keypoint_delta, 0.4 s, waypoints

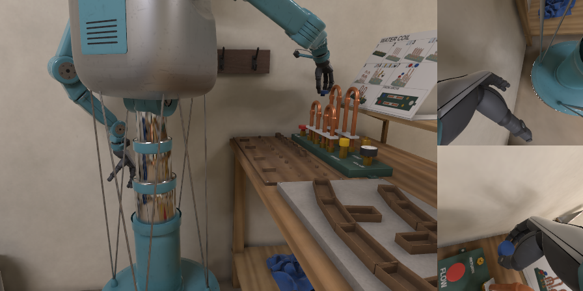R 439 93 1309, 0 100 -1, 74 1 67, 34, tips 15 22 124, 22 70 125, 4 71 125. L -395 456 1167, -27 85 -44, -44 -52 -73, 96, tips 15 12 123, 21 -106 124, 4 -106 125. Base. Camera 1078, 0 25 97, 100 0 0

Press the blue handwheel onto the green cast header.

R502562502513501511491500491t502519495i499490497m500494499 L500499499500501501500501501 B500500500
